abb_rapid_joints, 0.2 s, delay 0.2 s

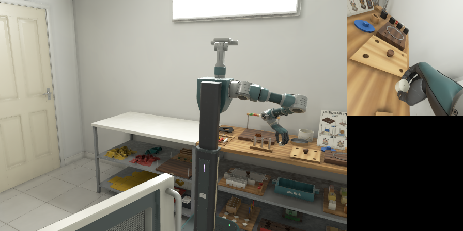R joints 56 71 -91 116 -133 105 -23, 352 -393 890, -2 -8 -100, -25 -96 9, 32, tips 15 23 124, 21 69 126, 4 69 125, -12 63 122, -27 64 109. Torso joints 785. Base. Camera -1619 -612 1523, 84 48 -23, 50 -87 1
MoveAbsJ [56.5,70.9,-90.9,115.9,-132.9,104.8,-23.2], vmax, fine, tool0;
g_MoveTo 31.8;
Set_thumb [15.3,22.6,124.1];
Set_index [21.2,69.5,125.7];
Set_middle [4.0,69.3,125.5];
Set_ring [-12.3,62.5,121.7];
Set_little [-27.2,64.4,109.2];
Set_torso [785.5];
Set_base [0.0,0.0,0.0];

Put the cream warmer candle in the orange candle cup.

MoveAbsJ [63.1,60.9,-90.5,112.3,-131.5,110.8,-28.3], vmax, fine, tool0;
g_MoveTo 16.9;
Set_thumb [16.3,37.5,121.1];
Set_index [20.7,61.0,123.6];
Set_middle [4.1,64.2,124.2];
Set_ring [-12.3,62.8,121.7];
Set_little [-27.1,64.8,109.3];
